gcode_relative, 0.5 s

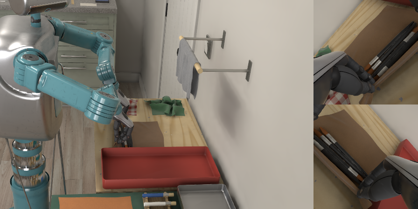R 385 -133 51, -26 -2 -97, 96 6 -26, 0, tips 14 40 126, 19 52 126, 5 49 126. L 385 53 48, -26 1 -97, -97 4 26, 0, tips 15 -41 126, 24 -51 126, 5 -50 125. Base. Camera 262 -1662 1019, 15 87 -46, 99 -14 8

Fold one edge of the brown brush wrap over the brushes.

T1 G91 G1 X17.7 Y0.3 Z-5.5 A-0.5 B8.5 C0.0 S0.5
T2 G91 G1 X13.3 Y0.6 Z-3.5 A0.6 B8.2 C0.0 S0.1
T2 M100 (middle) 0.3 1.1 -0.4
